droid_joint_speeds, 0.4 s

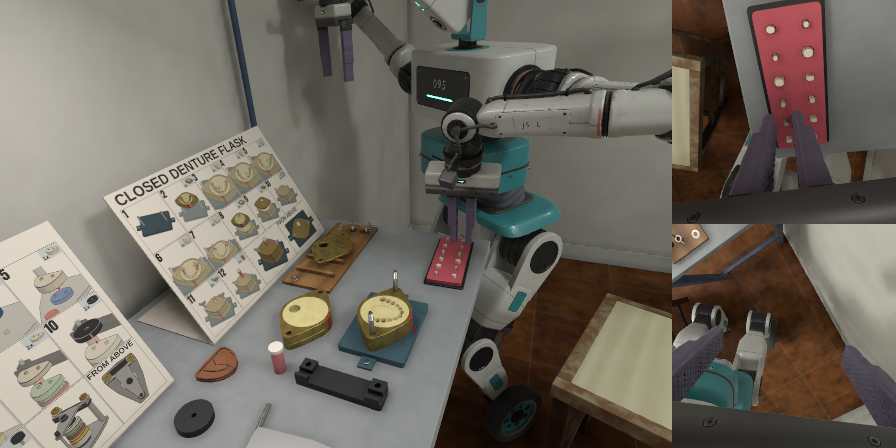R joints 158 48 -114 106 -41 106 -124, 310 -230 336, 0 0 -100, 0 -100 0, 128. L joints 121 75 -120 134 107 -83 99, 279 259 55, -15 -14 -98, 68 -73 0, 17. Torso joints 319. Base. Camera 786 852 497, -32 -83 -46, -91 41 -9

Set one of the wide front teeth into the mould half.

[0.00, 0.00, 0.00, 0.00, 0.00, 0.00, 0.00, 0.00, -0.09, 0.00, -0.04, 0.00, -0.10, 0.08, 0.00, 0.86, 0.000, 0.000, 0.000, 0.000]
